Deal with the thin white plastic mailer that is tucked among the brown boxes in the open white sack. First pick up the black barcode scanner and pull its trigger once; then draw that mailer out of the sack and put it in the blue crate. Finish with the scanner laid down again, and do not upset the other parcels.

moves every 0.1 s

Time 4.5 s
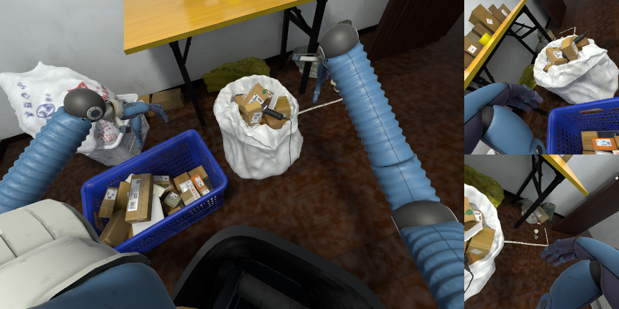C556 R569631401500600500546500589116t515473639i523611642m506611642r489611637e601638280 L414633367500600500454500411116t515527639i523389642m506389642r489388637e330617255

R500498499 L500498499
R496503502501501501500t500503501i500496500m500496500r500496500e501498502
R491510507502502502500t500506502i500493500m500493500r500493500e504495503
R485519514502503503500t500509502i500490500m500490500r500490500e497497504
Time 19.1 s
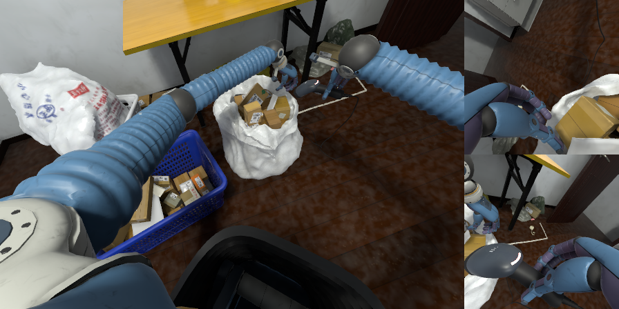C556 R574632395484598512561501579029t515523646i523566642m506566642r490567638e647592274 L547677462483597519402485491034t515483644i523433642m506433642r490432638e445608368

L494508499500498500500
L489516498500495499500
L487520497500495499500
L488520497500496500500
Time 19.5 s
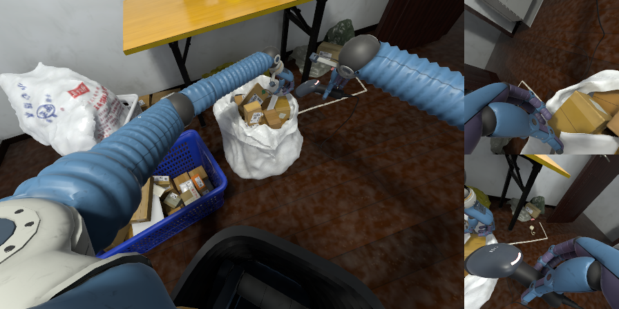C556 R574632395484598512561501579029t515523646i523566642m506566642r490567638e647592274 L543684461483597518402486486033t515483644i523434642m506434642r490433638e442611366

R500497499 L489519498
Rt502530496i498480493m499491497r500494499 L490516498t500498500i500501500m500502500r500502500
L491514498t500495500i500505500m500505500r500505500
L493511498t500495500i500508500r500505500e502504498
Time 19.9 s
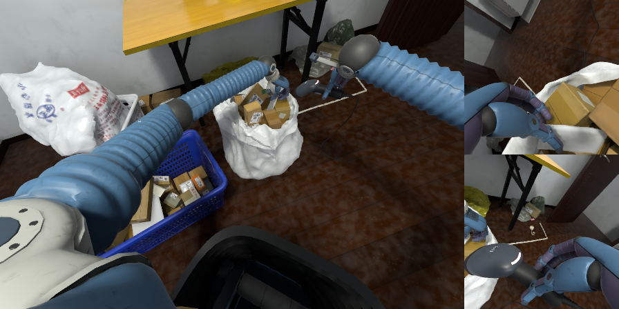C556 R574632395484598512561501579029t515522646i523567642m506566642r489567638e647592274 L539691461483597518402485484032t515482644i523435642m506435642r490434638e441615364

L497504498t500495500i500504500m500505500r500505500
L499499499t500495500i500504500m500505500r500505500
Lt500495500i500504500m500505500r500505500
Lt500496500i500502500m501500500r500505500
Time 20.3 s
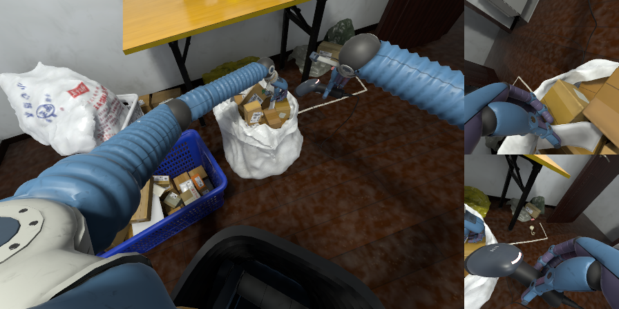C556 R574632395484598512561501579029t515522645i523567643m505567642r489567638e647591274 L538694460482597518402485484018t515475644i523441642m506442642r490441638e440614364

Lt500499500m500501500r500501500
Lt500497499i500503500m500504500r500503500
Lt500496499i500504500r500505500
Lt500495499i500504500m500505500
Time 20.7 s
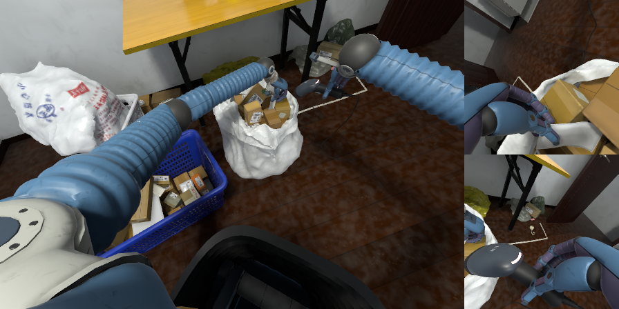C556 R574632395484598512561501579029t515522645i523567643m505567642r489567638e647592274 L538694460482597518402485484008t515470644i523446642m506446642r490446638e440615364

Lt499495499i500505500m500505500r500505500
Lt499495499i500505500m500505500r500505500
Lt499495500i500506500m500506500r500505500
Lt499500500i500507499m500507499r500506500
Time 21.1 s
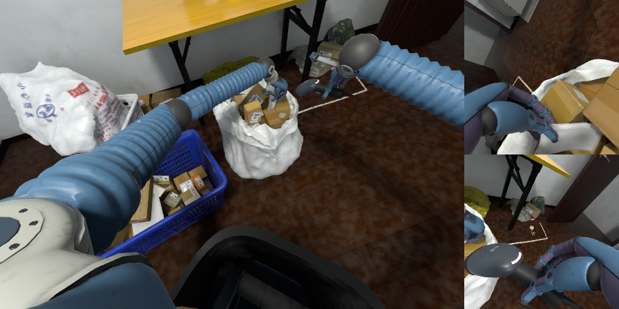C556 R574632395484598512561501579029t515522645i523567643m505567642r489567638e647592274 L538694460482597518402485484003t515467644i523448643m506449643r490452638e440615364

Li499508499m500507499r500505500
Lt500499500i499508499m500508498
Lt500499500i499506499m500504498
Lt501494500i499504498
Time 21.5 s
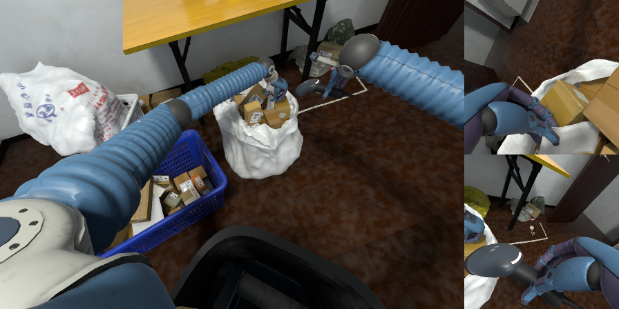C556 R574632395484598512561501579029t515522645i523567643m505567642r489567638e647592274 L538694460483597518402485484003t515472644i524454644m506454644r490457638e440615364

Lt501488499i498505496m499504497
Lt501484499i498507496m499505497
hold
hold
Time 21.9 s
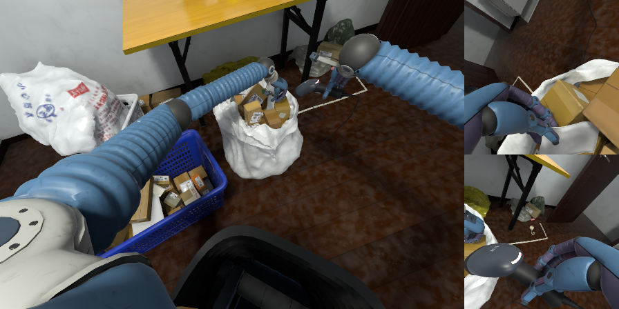C556 R574632395484598512561501579029t515522645i523567643m505567642r489567638e647592274 L538694460483597518402485484002t515470644i524453643m506452644r490457638e440615364

hold
hold
L501497499
Rt501529497i498479492
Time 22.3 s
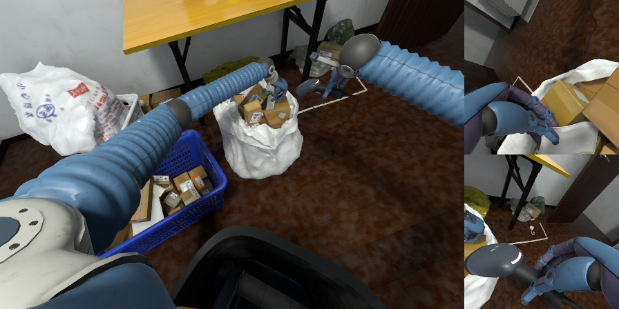C556 R574632395484598512561501579029t515522645i523567643m505567642r489567638e647592274 L538694460483597518402485484002t515470644i524453643m506452644r490457638e440614364

L501497499
hold
hold
hold
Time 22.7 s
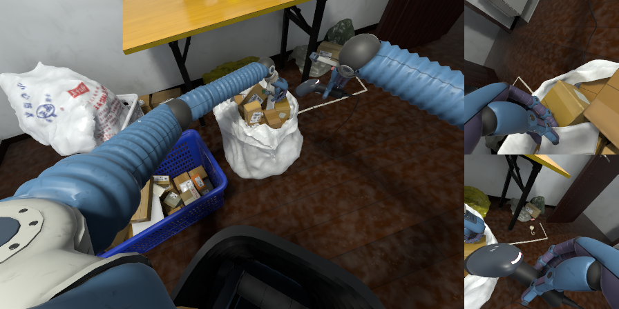C556 R574632395484598512561501579030t515522645i523567642m505567642r489567638e647592274 L538694460483597518402485484002t515470644i524453643m506452644r490457638e440614364

L500496499
L502488501
L504478504
L505469505
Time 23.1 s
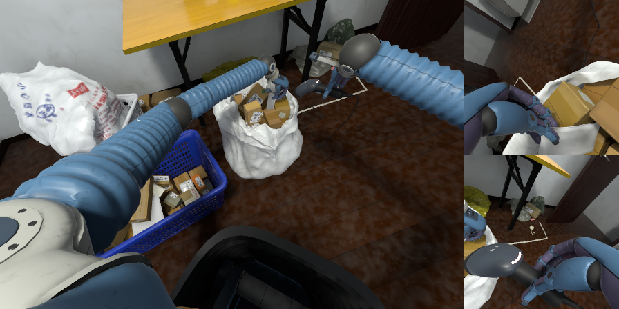C556 R574632395484598512561501579030t515522645i523567642m505567642r489567638e647591274 L539689461483597518402485484002t515470644i524453643m506452644r490458638e440613365

L504464505
L501460503
L498458499
L493456493e485485506
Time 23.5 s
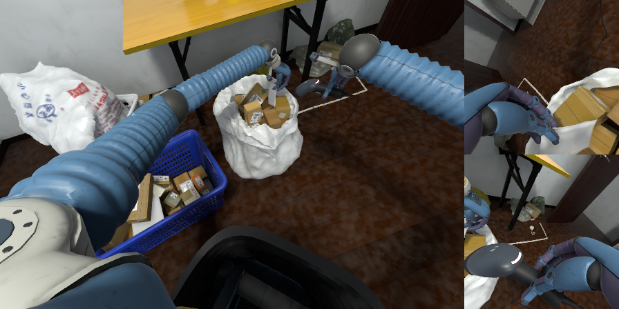C556 R574632395484598512561501579030t515522645i523567642m505567642r489567638e647592274 L540676463483597518402485484002t515470644i524453643m506452644r490458638e438607368

L488452489
L485450487
L485452486
L486454487
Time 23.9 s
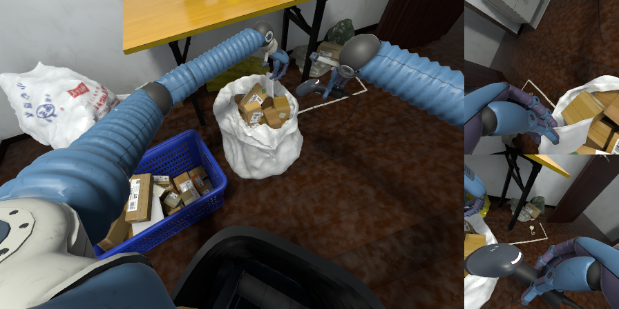C556 R574632395484598512561501579030t515522645i523567642m505567642r489567638e647592274 L534654458483597519402485484002t515470644i524452643m506452644r490457638e425601370

L487458488
L490466490e488488502
L493477493
L496488496
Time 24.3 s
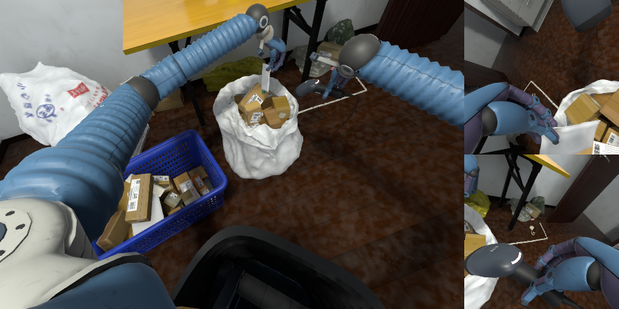C556 R574632395484598512561501579030t515522645i523567642m505567642r489567638e647592274 L529640454483597518402485484002t515469644i524452643m506452644r490457638e418595370

hold
L501497499
hold
L500497499
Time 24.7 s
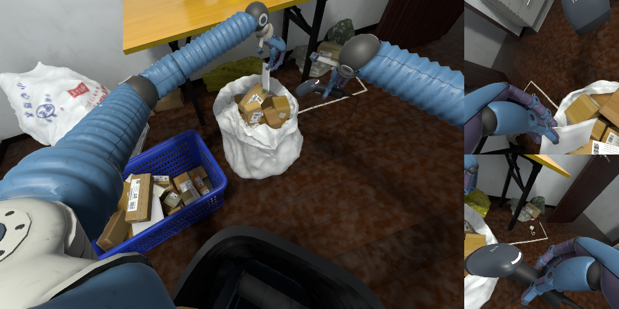C556 R574632395484598512561501579030t515522645i523567642m505567642r489567638e647592274 L529640453483597518402485484002t515469644i524452643m506452644r490457638e418595370

hold
hold
hold
hold
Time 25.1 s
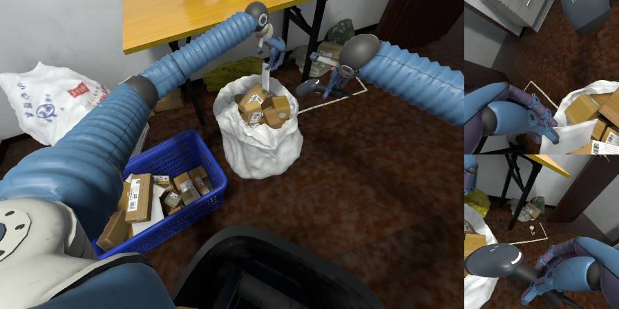C556 R574632395484598512561501579030t515522645i523567642m505567642r489567638e647592274 L529640454483597518402485484002t515469644i524452644m506452644r490457638e418595370

hold
L493497491499496500500
L484497482497492501500
L473496474496489502500
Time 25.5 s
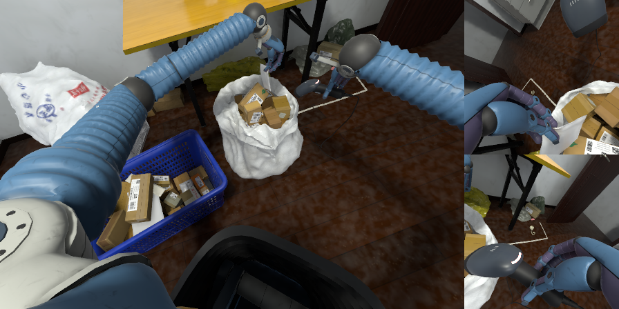C556 R574632395484598512561501579030t515522645i523567642m505567642r489567638e647592273 L525639450481597515404484479002t516469644i524452644m506452644r490457638e413595369

L467496467495486503500
R500498499 L463497464494485503500e465498489
L464497463493484503500e465496489
L463498463493484503500
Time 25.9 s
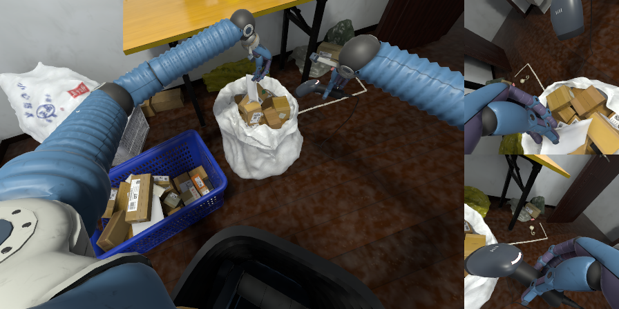C556 R574632395484598512561501579030t515522645i523567642m505567642r489567638e647592274 L510639435475597503411478460002t516469644i524452644m506452644r490457638e397594365

L462500462492484503500
L462500463492484503500
R501497499 L462502463493484504500
L462505463493484504500
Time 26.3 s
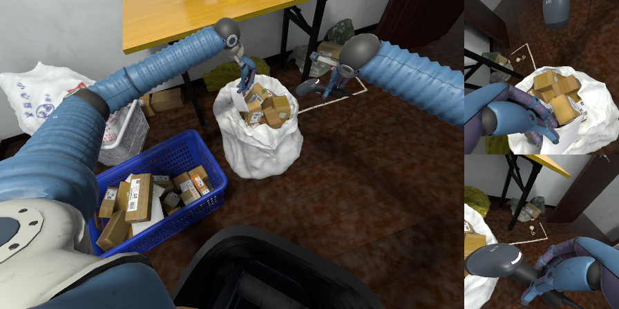C556 R574632395484598512561501579030t515522645i523567642m505567642r489567638e647592274 L496639420473595488422471445002t516469644i524452644m506452644r490457638e381592357

L462506463493484503500e467492482
L462508463493484503500e467490481
R500497499 L462510463493484503500
L463513464493484503500
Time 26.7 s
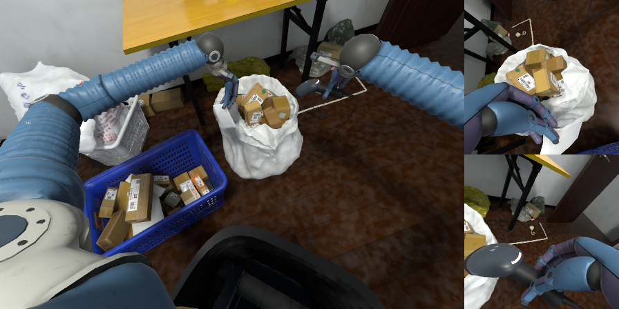C556 R574632395484598512561501579030t515522645i523567642m505567642r489567638e647592274 L479643404473592473439462431002t516469644i524452644m506452644r490457638e365588348

L463514465493484503500
L463515465493485503500
R499498500 L464517465494485503500
R493501506 L464519465494485503500
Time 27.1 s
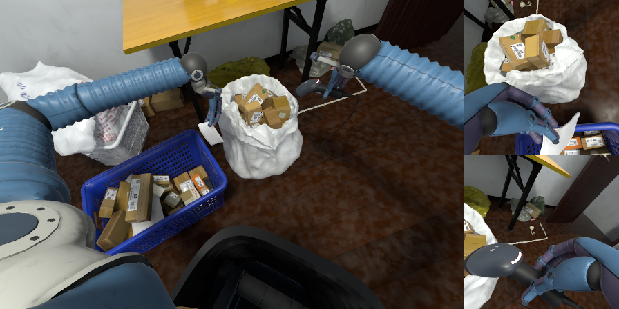C556 R574632395484598512561501579030t515522645i523567642m505567642r489567638e647592274 L461652386478587457460451422002t516469644i524452644m506452644r490457638e351582338

R485505513 L464521466494486503500
R475510521e475505524 L465523467494486503500
R469512527e467505530 L465524467494486503500
R465513531e462506531 L465525467494486503500
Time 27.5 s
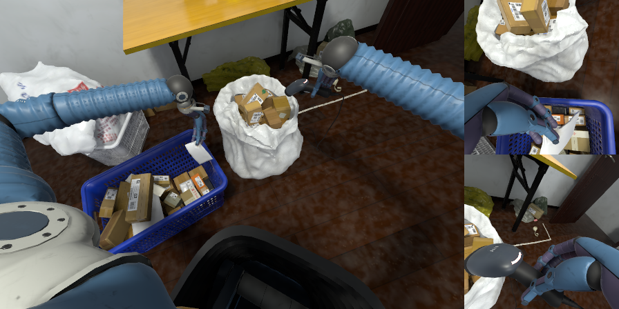C556 R565637404484598511561501579030t515522645i523567642m505567642r489567638e638594283 L446662371485582445480443420002t516469644i524452644m506452644r490457638e341574328

R464514531e460507531 L466525467494486503500
R464514531e458507530 L466525467494486503500
R465514531e456507528 L466526467494486502500
R466513530e456504526 L467524469495486502500
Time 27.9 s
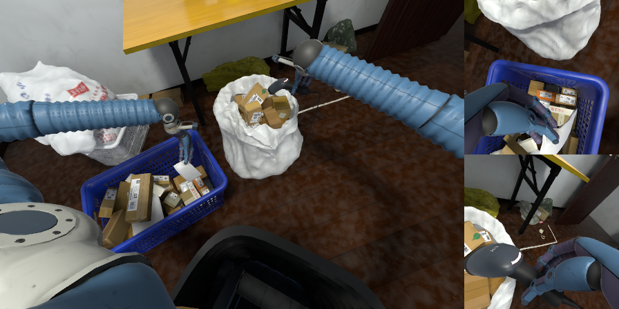C556 R549644418484598511561501579030t515522645i523567642m505567642r489567638e621596295 L432674357495576436499436424002t516469644i524452644m506452644r490457638e334565320

R469512527e458504523 L469522470495488503500
R476510521e465504518 L476517476496491502500
R484505514 L484510485498494501500
R493500506 L492504492499497501500
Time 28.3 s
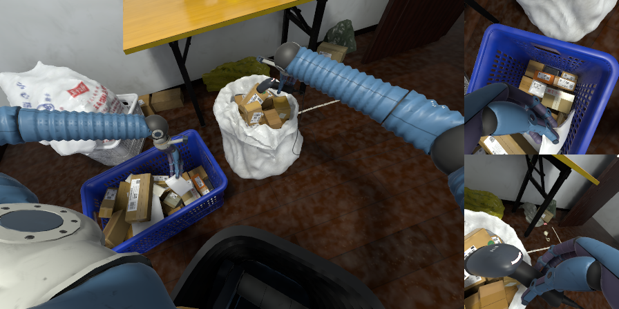C556 R539649428484598511561501579030t515522645i523567642m505567642r489567638e608597303 L422682347503573431511431428002t515469644i524452644m506452644r490457638e331559316

R498498501
hold
hold
R500498499
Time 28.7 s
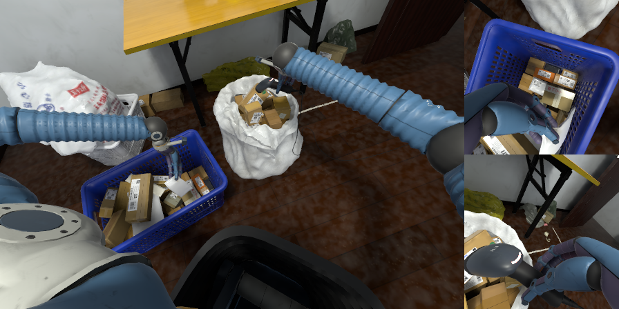C556 R538649429484598512561501579030t515522645i523567642m505567642r489567638e607597303 L421683346503572431512431429002t515469644i524452644m506452644r490457638e331559316

hold
hold
R502497498 L501498500
hold
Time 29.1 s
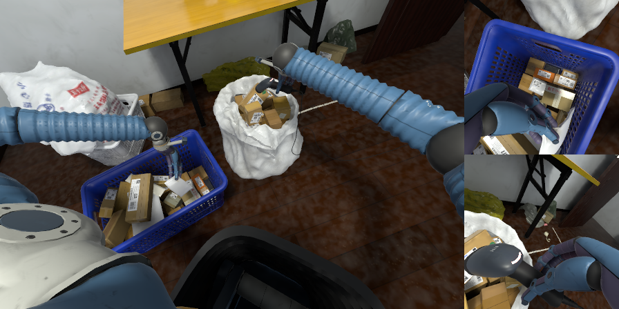C556 R538649428484598512561501579030t515522645i523567642m505567642r489567638e608597303 L422683346503572431512431429002t515469644i524452644m506452644r490457638e331559316

hold
hold
hold
hold
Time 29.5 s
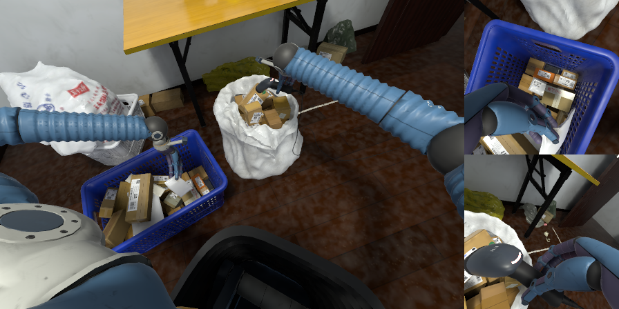C556 R538649428484598512561501579030t515522645i523567642m505567642r489567638e608597303 L422683346503572431512431429002t515469644i524452644m506452644r490457638e331559316

hold
hold
hold
hold
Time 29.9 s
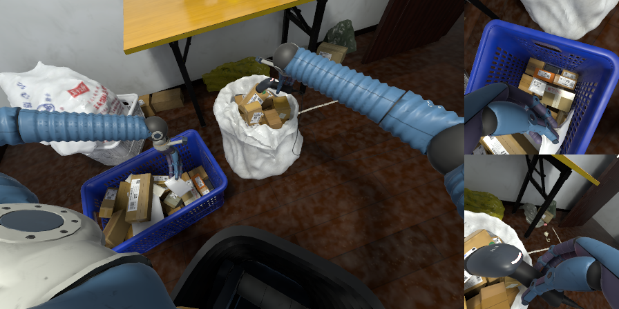C556 R538649428484598512561501579030t515522645i523567642m505567642r489567638e608597303 L422683346503572431512431429001t515469644i524452643m506452644r490457638e331559316

hold
Lm500507496
hold
hold
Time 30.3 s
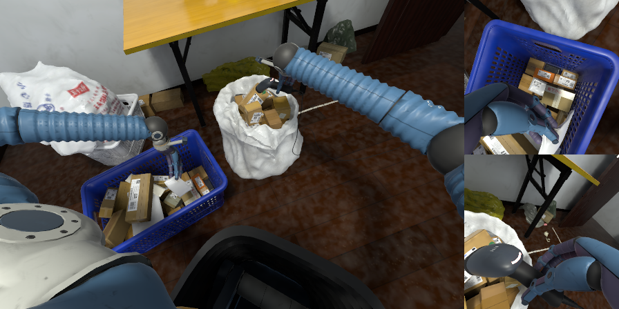C556 R538649428484598512561501579030t515522645i523567642m505567642r489567638e608597303 L422683346503572431512431429001t515469644i524453643m506452644r490457638e331559316

hold
hold
L500509499
L499522499
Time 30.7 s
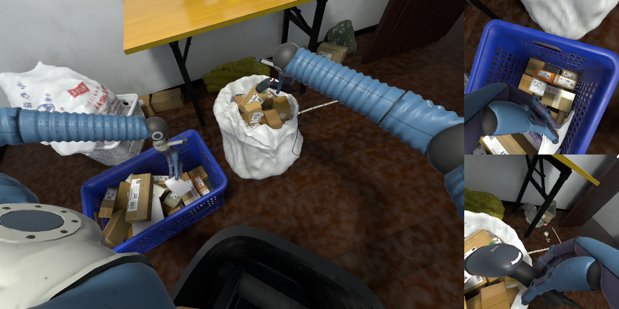C556 R538649428484598512561501579030t515522645i523567642m505567642r489567638e608597303 L422684346503572431512431429001t515469644i524453643m506452644r490458638e331560316

L499535499
L499543499
L498549498
Rt501530498i497478492m501491497r501492498 L498550498
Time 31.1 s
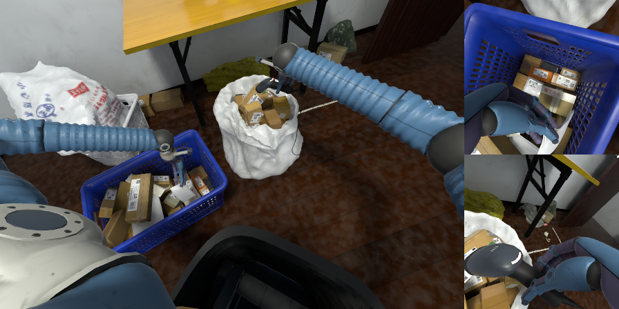C556 R538649428484598512561501579030t515522645i523567642m505567642r489567638e608597303 L421703346503572430512431429001t515469644i524453643m506452644r490458638e335572319

L498550498e513535508
L498549498e514535508
L499547501i497508496e514535506
L498545503e515535505
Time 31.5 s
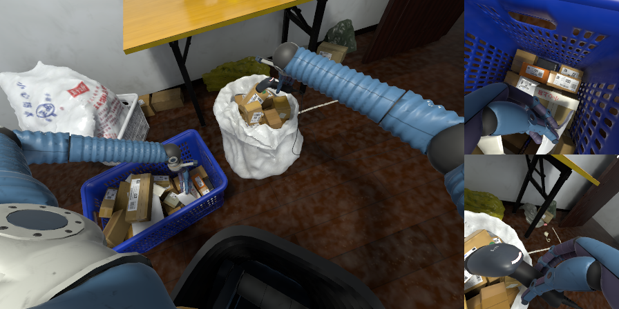C556 R538649428484598512561501579029t515522645i522567643m506567642r490567638e608597303 L420725346503572430512431429000t515468644i524453643m506453643r490458638e340586322

L497536508
L497529512m500506497
L497524516
L497521519
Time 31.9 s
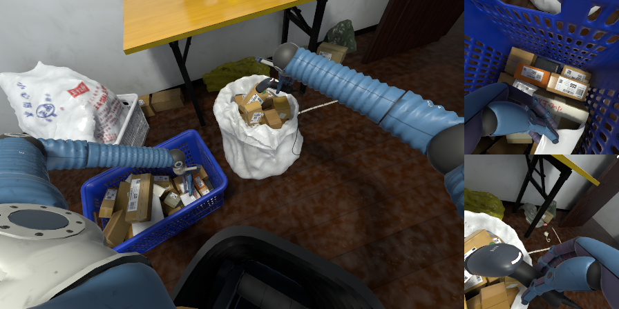C556 R538649428484598512561501579029t515522645i522567643m506567642r490567638e608597303 L419738350503572430512431429000t515468644i523453643m506453643r490458638e345597324

L497520521
L497519520
L497516517
L497513513
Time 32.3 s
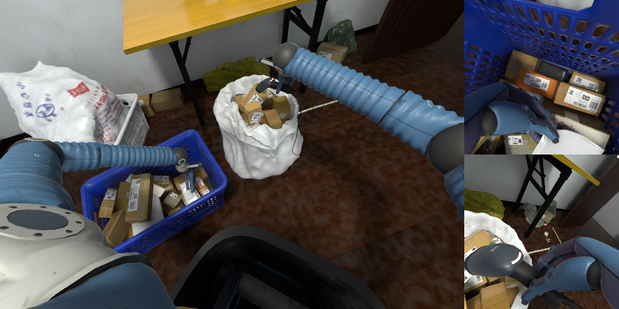C556 R538649428484598512561501579029t515522645i522567643m506567642r490567638e608597303 L417748358503572430512431429000t516468644i523453643m506454643r490458638e350604325

L499507507t499492500i499504497m500501498r500496500
Lt499501501i500495499m500493499r500491499
Lt498506500i500489499m500492498r500485500
Lt498508500i500489500m500490500r500487500
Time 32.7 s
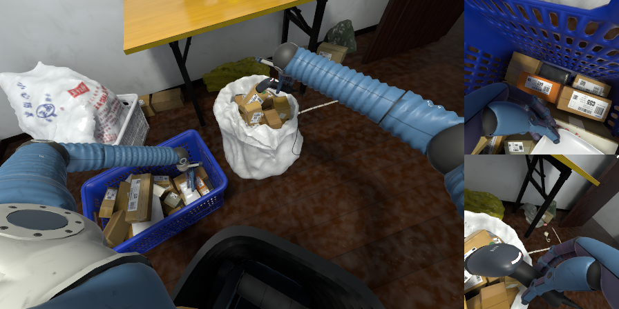C556 R538649428484598512561501579029t515522645i522567643m506567642r490567638e608597303 L417751361503572431512431429004t516470645i523448642m506454639r490449637e352606326

Lt498507500m500486503
Lm500483504
L500499498500499500500t500501500m500482505
Lt500499500i500497501m500485504
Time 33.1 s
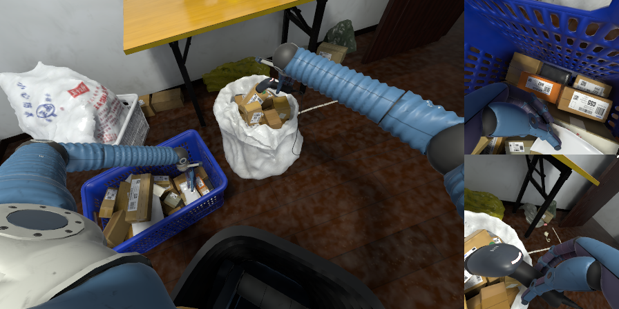C556 R538649428484598512561501579029t515522645i522567643m506567642r490567638e607597303 L417751362503573431512432428019t514477645i523442642m506445639r490441638e351606326

L500500498500500500500m500486505
Li500498500
Li500498500m501487505
hold
R500499500 L499500498t500503500i500495501m501483506r500497500
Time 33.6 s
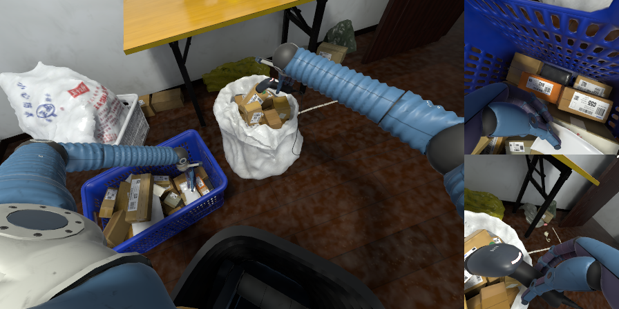C556 R538650428484598512561501579029t515522645i522567643m506567642r490567638e607597303 L417750362503573432513432428019t514476645i523441642m506442640r490441638e351606326

R498508500 L498496504i500495501
R496518500 L497491510i500495500m501482505r500497500
R494528501e485514502 L498482509t500505500i500494500m501482503r500495500
R492533502e482514502 L498472505t500507500i500494500m500484501r500493500
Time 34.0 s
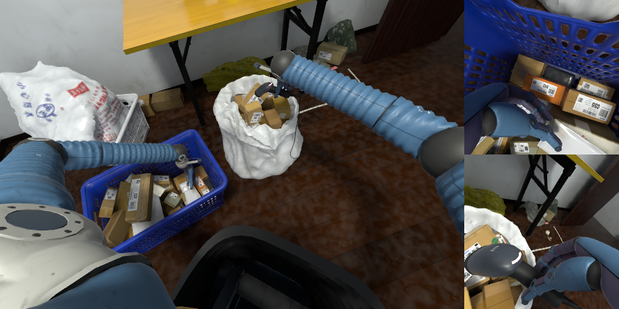C556 R537658429484598511561501579029t515522645i522567643m506567642r490567638e604601303 L416747365503573431512431428035t514480645i523435642m507424645r490436638e351604326

R491537501e480516501 L499463499i500496500m499501498r500494500
R492536501e479517501 L502457494m499510497
R495533501500500500500e481516500 L502453493m500511498
R496529500e483514500 L502450494m500506499
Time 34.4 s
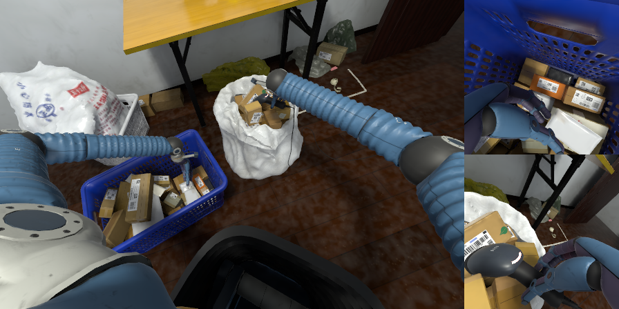C556 R533674430484598511561501579029t515522645i522567643m506567642r490567638e598607303 L416730364503573432512432428041t514486645i523431642m506429643r490431638e344592325

R498525499 L502449493
R499523499 L502448493
R500519499 L502447494
R500514499 L502447495
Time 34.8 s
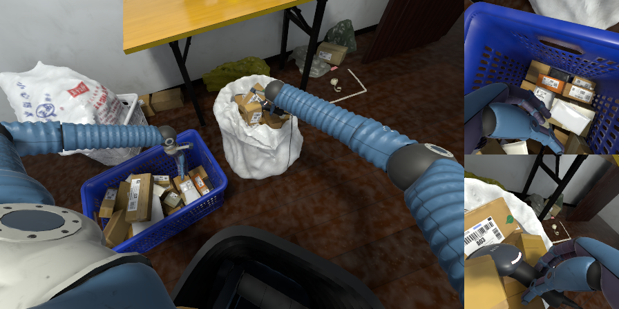C556 R533685430484598511561501579029t515522645i522567643m506567642r490567638e594612302 L417708361503573432513432428040t514486645i523431642m506431642r490430638e338577322

R500512499 L502447495
R500510499 L502448494
R501504499 L502451494
L502454495
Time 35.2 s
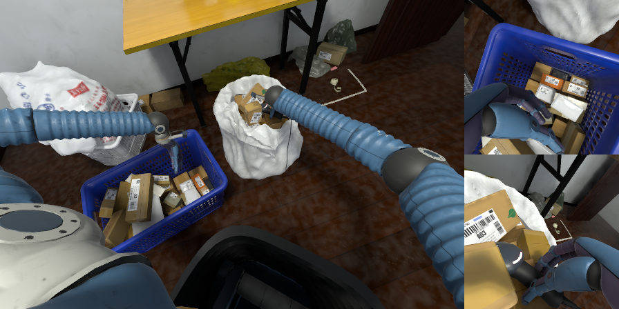C556 R533690430484598511561501579030t514522645i522567642m506567643r490567639e592614301 L418687359503573432512432428040t514486645i523431642m506431642r490430638e333564318

L501464496
L501475497
L500487498
Ri499479492 L500495499
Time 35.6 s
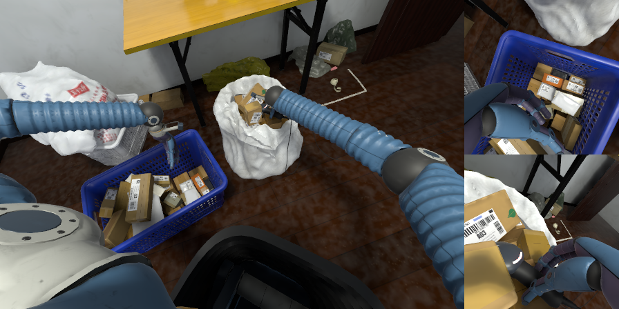C556 R533690430484598511561501579030t514522645i522567642m506567643r490567639e592614301 L418676358503573431512432428040t514486645i523431642m506431642r490430638e331557316

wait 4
L500498499
hold
hold
Rt501515500i499489497m499495499r500496499
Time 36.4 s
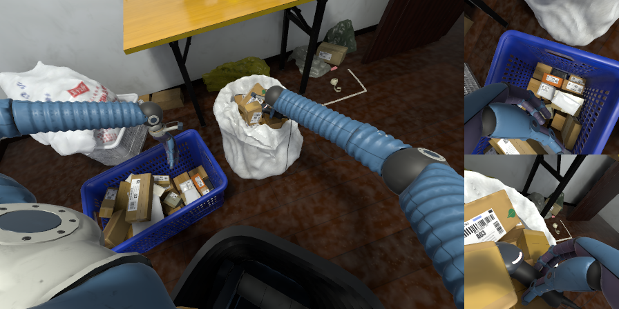C556 R533690430484598511561501579030t515522645i523567642m506567643r490567639e592614301 L418676358503573431512431428040t514486645i523431642m506431642r490430638e331557316

Rt499500500i500499500m500499500r500499500
Rt500499500i500501500m500501500r500501500
hold
Rt500501500i500501499m500501499r500501500
